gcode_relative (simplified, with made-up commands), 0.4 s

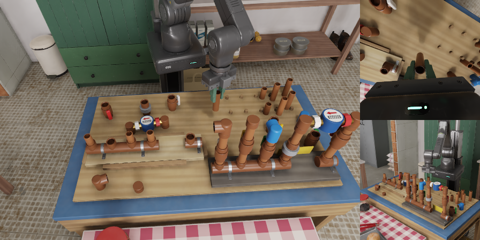R 550 34 155, 0 1 -100, -29 96 1, 23. Base. Camera 1144 -236 763, -65 14 -75, 25 97 -3

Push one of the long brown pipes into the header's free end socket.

G91 G1 X62.7 Y-83.4 Z19.7 A0.2 B-0.2 C-18.5 S0.3
